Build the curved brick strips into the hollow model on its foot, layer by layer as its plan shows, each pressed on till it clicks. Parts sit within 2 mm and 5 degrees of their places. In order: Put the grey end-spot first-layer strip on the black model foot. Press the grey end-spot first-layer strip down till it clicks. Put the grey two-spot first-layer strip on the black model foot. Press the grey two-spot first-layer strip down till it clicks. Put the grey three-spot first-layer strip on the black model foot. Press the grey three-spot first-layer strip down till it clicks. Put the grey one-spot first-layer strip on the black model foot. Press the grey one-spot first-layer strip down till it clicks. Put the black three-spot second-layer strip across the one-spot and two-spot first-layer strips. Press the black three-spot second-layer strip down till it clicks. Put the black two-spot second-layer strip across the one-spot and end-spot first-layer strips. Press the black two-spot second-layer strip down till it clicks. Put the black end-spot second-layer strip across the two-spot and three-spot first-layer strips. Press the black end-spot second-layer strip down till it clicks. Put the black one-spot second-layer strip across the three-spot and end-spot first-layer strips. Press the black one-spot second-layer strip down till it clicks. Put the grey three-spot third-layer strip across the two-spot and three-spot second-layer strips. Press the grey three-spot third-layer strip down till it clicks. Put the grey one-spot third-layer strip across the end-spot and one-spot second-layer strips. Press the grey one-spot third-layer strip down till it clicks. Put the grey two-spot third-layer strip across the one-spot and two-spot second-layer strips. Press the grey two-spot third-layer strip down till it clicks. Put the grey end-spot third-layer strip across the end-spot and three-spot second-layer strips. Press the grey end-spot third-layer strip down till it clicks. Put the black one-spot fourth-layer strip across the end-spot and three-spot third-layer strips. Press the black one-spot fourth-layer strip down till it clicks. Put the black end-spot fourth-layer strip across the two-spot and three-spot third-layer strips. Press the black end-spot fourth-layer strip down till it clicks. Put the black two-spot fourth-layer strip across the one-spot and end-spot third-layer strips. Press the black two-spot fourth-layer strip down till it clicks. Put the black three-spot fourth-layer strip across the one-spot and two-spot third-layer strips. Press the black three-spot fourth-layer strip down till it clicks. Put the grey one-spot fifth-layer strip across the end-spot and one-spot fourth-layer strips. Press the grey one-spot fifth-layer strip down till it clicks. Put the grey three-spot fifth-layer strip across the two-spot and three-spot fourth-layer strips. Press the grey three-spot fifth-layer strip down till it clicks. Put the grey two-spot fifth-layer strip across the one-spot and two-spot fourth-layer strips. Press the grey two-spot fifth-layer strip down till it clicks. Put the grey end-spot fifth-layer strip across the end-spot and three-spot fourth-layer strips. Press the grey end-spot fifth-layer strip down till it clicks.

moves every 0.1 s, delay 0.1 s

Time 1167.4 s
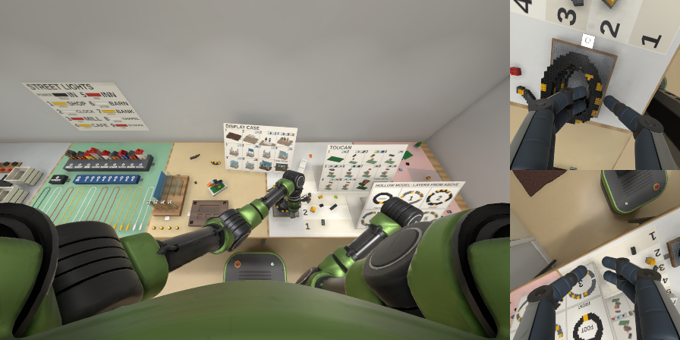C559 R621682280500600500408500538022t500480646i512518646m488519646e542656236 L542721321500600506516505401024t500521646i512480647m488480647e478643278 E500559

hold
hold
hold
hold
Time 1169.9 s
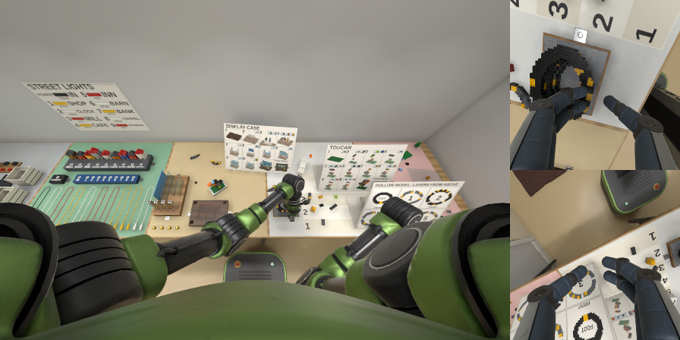C559 R622682280500600500408500538022t500480646i512518646m488519646e543656237 L542722318500600507516507402023t500521646i512481647m488481646e476645276 E500559

L499517497m500494503
L499511497m500493504
L499504497i500494503m500492504
L499500498i500494503
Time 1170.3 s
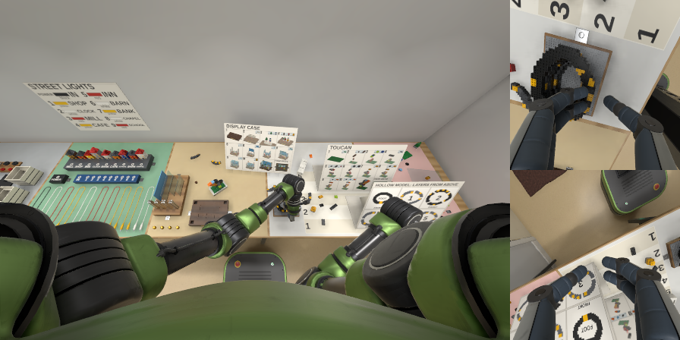C559 R622682280500600500408500538022t500480646i512518646m488519646e543656237 L542723318500600508516508402022t500521646i512482646m488482646e477645276 E500559

L499496500
L498496507m500493503
L497496513m500494502
L497497511i500502499
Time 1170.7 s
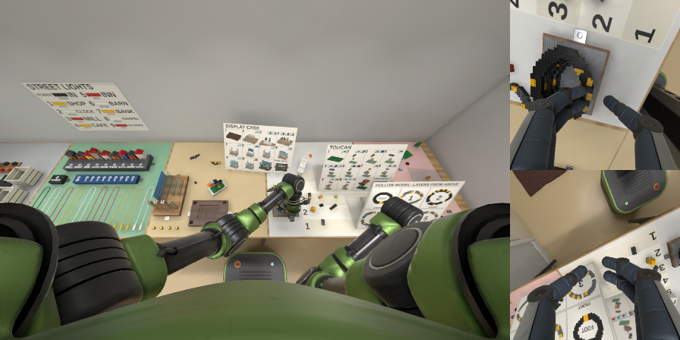C559 R621682280500600500408499538022t500480646i512518646m488519646e542656236 L541721317500600506516506401027t500521646i512477649m488478649e475645275 E500559

L497498506i500503498m500503498
Li500504498m500505497
Li500502499m500505498
Lm500503499
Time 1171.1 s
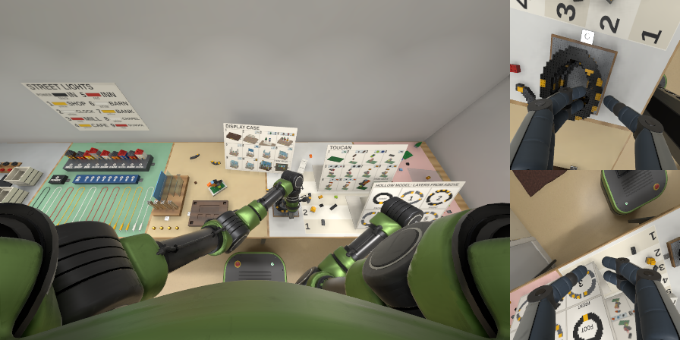C559 R621682280500600500408500538022t500480646i512518646m488519646e542656236 L540721320501600505516505401026t500521646i512479647m488477648e476644277 E500559

hold
R496502504t500498499i500502500m500502500 L495495500500498500500
R491507511 L486488501500494500500
R483514523t500498500 L470484503500486499500
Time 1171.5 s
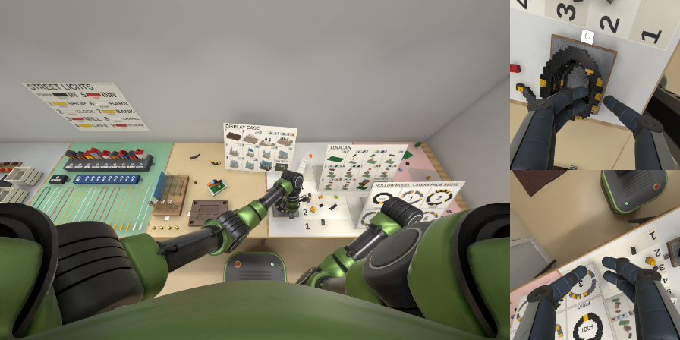C559 R621682280500600500408499538022t500480646i512519646m488519646e542656236 L540721320501600505516505401024t500521646i512480647m488480647e476644277 E500559

R475521534500499501500 L451483505500477499500
R469527544i500501500 L434485507499468498500
R465531550501498501500 L422487509499462498500
R463533554 L417489510499458498500
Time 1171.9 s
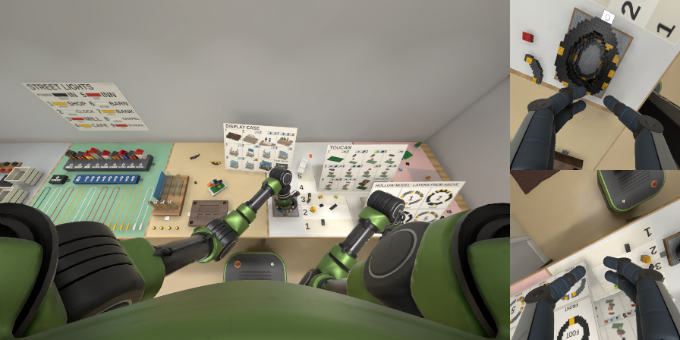C559 R615688290499600500407499538026t500478646i512520646m488521646e543656235 L527716322500600505537505407024t500521646i512480647m488480647e464650271 E500559

R461534555501498501500 L414489510499457499500
R461535556 L414489510499456499500
R461535557 L414489510499456499500
R462535557501499502500 L414489510499456499500
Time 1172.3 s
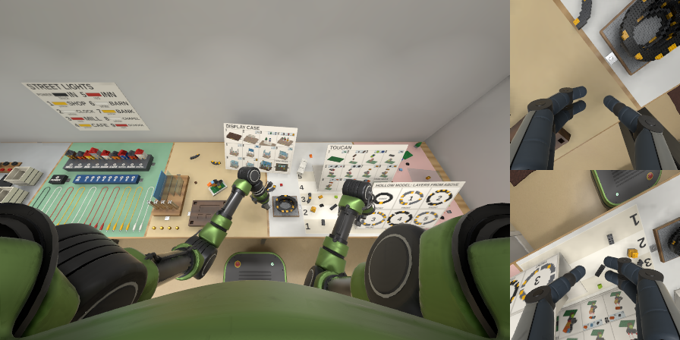C559 R603699308499600500407499536026t500478646i512521646m488521646e549657238 L501712326501600504575502434024t500521646i512480647m488480647e449656258 E500559

R462535557 L414489510499457500500
R462535556501498502500 L414489510499457500500
R461535556 L414489510499457500500
R465535551 L413489510499456500500
